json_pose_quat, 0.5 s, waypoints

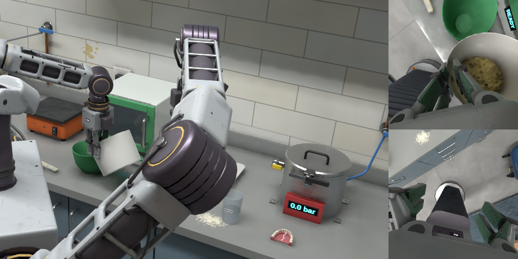R 426 64 402, 0 0 -100, 0 -100 0, 112. L 323 572 143, -2 4 -100, 86 51 1, 11. Camera 20 -925 929, 35 84 -42, 93 -35 8
{"right": {"position": [0.426, 0.064, 0.402], "rotation": [0.001, 1.000, 0.000, -0.001], "gripper": 0.112}, "left": {"position": [0.323, 0.572, 0.143], "rotation": [0.017, -0.496, -0.868, -0.013], "gripper": 0.011}}

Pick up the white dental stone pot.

{"right": {"rotation": [0.000, 1.000, 0.000, 0.000]}, "left": {"position": [0.304, 0.614, 0.161], "rotation": [-0.235, -0.466, -0.843, 0.127], "gripper": 0.000}}
